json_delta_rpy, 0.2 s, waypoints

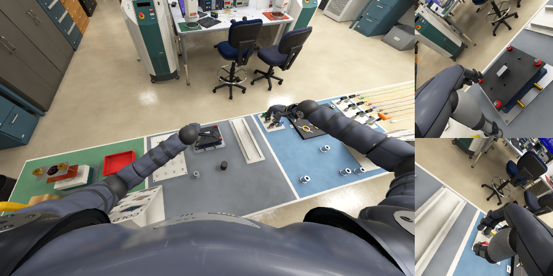R 576 -337 152, 0 0 -100, 97 24 0, 25, tips 15 27 125, 24 67 126, 6 66 125, -10 40 66, -22 39 60. L 498 51 110, 0 0 -100, -100 2 0, 96, tips 15 11 123, 21 -106 124, 4 -106 125, -13 -107 122, -27 -101 104. Base. Head 0 59. Camera 119 -1 735, 52 0 -85, -1 -100 0

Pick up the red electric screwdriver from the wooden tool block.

{"right": {"position": {"x": -0.3, "y": -0.1, "z": 0.3}, "thumb": {"thumb_x": 0.3, "thumb_y": -0.4, "thumb_z": 0.0}, "middle": {"middle_x": 0.0, "middle_y": -0.3, "middle_z": -0.1}, "ring": {"ring_x": -0.1, "ring_y": 0.0, "ring_z": -0.5}, "little": {"little_x": 0.2, "little_y": 0.0, "little_z": 0.0}}, "left": {"position": {"x": -7.4, "y": 29.7, "z": 9.0}, "rotation": {"roll": 0.0, "pitch": 0.0, "yaw": 0.1}, "grip": 0.79, "thumb": {"thumb_x": 0.0, "thumb_y": -15.9, "thumb_z": 1.0}, "index": {"index_x": 0.0, "index_y": 13.1, "index_z": 1.2}, "middle": {"middle_x": 0.0, "middle_y": 11.5, "middle_z": 0.0}, "ring": {"ring_x": 0.0, "ring_y": 12.6, "ring_z": 0.0}, "little": {"little_x": 0.0, "little_y": 11.7, "little_z": 5.4}}}
